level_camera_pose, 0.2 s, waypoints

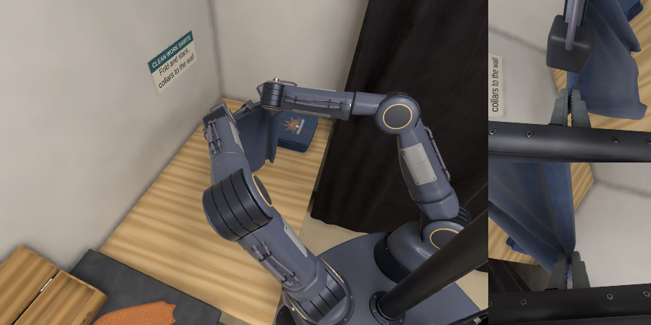R 63 562 812, 0 62 78, -43 -70 56, 6. L -77 562 707, 3 61 79, 43 71 -56, 5. Base. Camera 980, -3 74 67, 100 5 0
R516641453500562578457430556006 L481641427503561579543571444005 B500500500

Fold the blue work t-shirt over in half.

R516641453500562578457429556001 L481641427503561579543571444000
